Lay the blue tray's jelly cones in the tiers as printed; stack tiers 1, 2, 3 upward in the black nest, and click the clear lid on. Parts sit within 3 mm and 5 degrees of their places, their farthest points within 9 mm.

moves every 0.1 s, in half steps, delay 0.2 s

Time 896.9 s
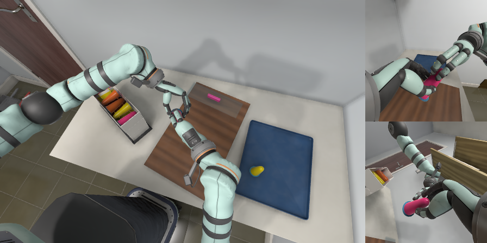C565 R490613303480567571450431552034t513516604i518563606m503563605e506639202 L489617311507572432402494484022t513479604i518445606m504444605e396596309

R517474463497502499500e521490481 L473500513508510502500
R527484464493502500500i500501500e529484474 L456502524512516504500
R540502469487502499500e530482473 L441506534516522506500
R549520476483504496500 L431508540519526507500
R556536480481506496500 L426512543520530506500
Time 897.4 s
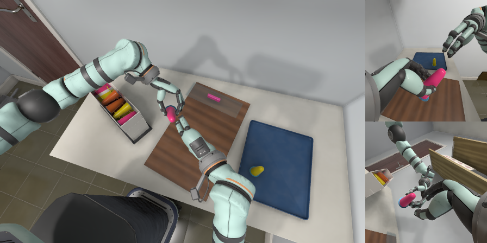C565 R497609294481571567450434556037t513514604i518564606m503564605e512636195 L480619317498578438400492494022t513479604i518445606m504443605e393594311

R560544483481506496500 L421510544522530508500
R561544484481506496500 L421510544523530509500
R561544484479506497500 L421510544522532508500
R561546484478506495500e519484492 L419512545522532508500
R560546485478506495500 L419512545523530509500
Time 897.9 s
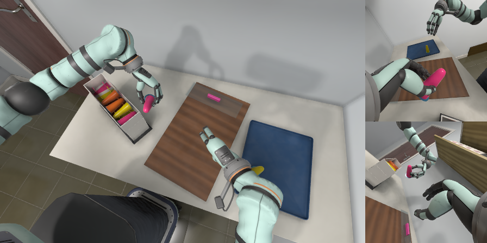C565 R514622289486583554452447570037t513514604i518565606m503564605e519631188 L459623330478588458403485520022t513479604i518445606m504443605e387591314

R560546485478506495500 L421512544523530509500
R562546486478506495500 L420512542522530508500
R561546484479506497500 L420512542523532506500
R560544485481506496500 L419512545524530508500
R560544485480506494500 L418512543523530509500
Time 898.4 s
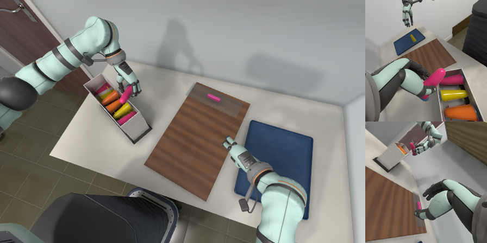C565 R532636285491593536454464581037t513514604i518565606m503564605e524626187 L437627343464592486414472542022t513479604i518445606m504443605e377590317

R561546484478506495500 L420512542522530508500
R562546486478506495500 L420512542522530508500
R562546486480506494500e510486530 L420514542522530508500
R560546485480506494500e507488533 L420512542523530509500
R558544486478506495500 L422512541522530508500
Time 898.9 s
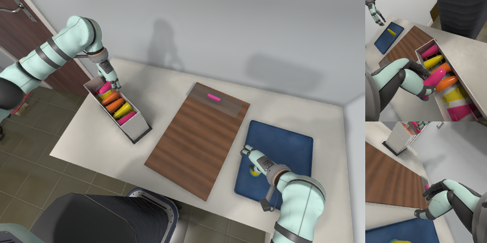C565 R550650280496598517458483589037t513514604i518565606m503564605e528621191 L415631357458589517430456557022t513479604i518445606m504443605e365591318

R553540487481506496500 L428512537519526507500
R546534490485504495500 L441510531516520506500
R532522491488502496500 L459504522512514504500
R517512494493502497500 L476500511507510503500
R508504497496502498500 L488498503
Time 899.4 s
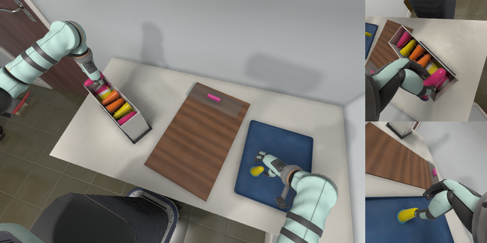C565 R564661277499600501461499592038t513514604i518565606m503564605e530617199 L398635368459582540446443562022t513479604i518445606m504443605e354595317

L494498499
R499496498
hold
L499496498
hold
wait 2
